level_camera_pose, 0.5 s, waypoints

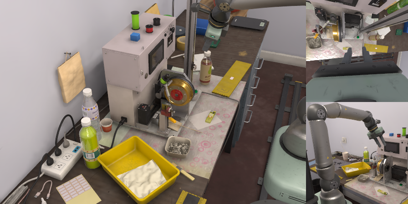R 192 564 1104, -16 90 41, 30 -35 89, 32. Camera 923, -1 60 80, 100 2 0
R548641526484590541530465589032

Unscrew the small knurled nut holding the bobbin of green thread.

R538648523472590534591514538032
